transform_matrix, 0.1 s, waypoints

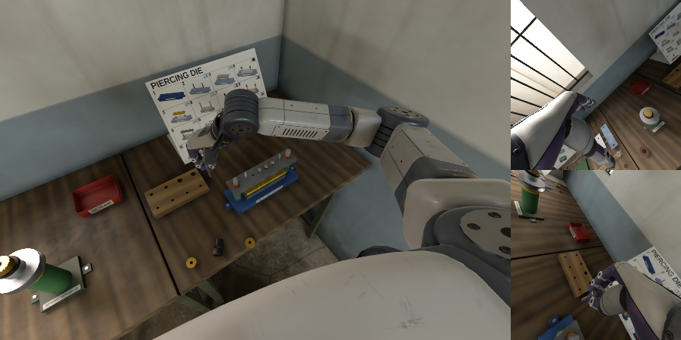R 508 -62 1040, 0 0 -100, 72 69 0, 3, tips 15 38 124, 24 57 126, 6 54 125, -10 42 58, -22 41 52. L 358 515 1380, 0 0 -100, -100 0 0, 96, tips 15 12 123, 21 -106 124, 4 -106 125, -13 -107 122, -28 -104 102. Base. Head -24 53. Camera 118 -30 1513, 55 -24 -80, -41 -91 0
right matrix: -0.693 0.721 0.004 0.508 0.721 0.693 -0.001 -0.062 -0.004 0.002 -1.000 1.040; gripper: 0.003; thumb: 0.015 0.038 0.124; index: 0.024 0.057 0.126; middle: 0.006 0.054 0.125; ring: -0.010 0.042 0.058; little: -0.022 0.041 0.052
left matrix: 0.000 -1.000 0.001 0.358 -1.000 0.000 -0.001 0.515 0.001 -0.001 -1.000 1.380; gripper: 0.096; thumb: 0.015 0.012 0.123; index: 0.021 -0.106 0.124; middle: 0.004 -0.106 0.125; ring: -0.013 -0.107 0.122; little: -0.028 -0.104 0.102
base: 0.000 0.000 0.000
head: -0.420 0.929

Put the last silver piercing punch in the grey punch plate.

right matrix: -0.697 0.717 -0.003 0.496 0.717 0.697 -0.003 -0.100 0.000 -0.004 -1.000 1.053; gripper: 0.000; thumb: 0.015 0.045 0.122; index: 0.023 0.052 0.124; middle: 0.006 0.051 0.123; ring: -0.011 0.042 0.058; little: -0.021 0.041 0.052
left matrix: 0.000 -1.000 0.000 0.357 -1.000 0.000 0.001 0.514 -0.001 0.000 -1.000 1.380
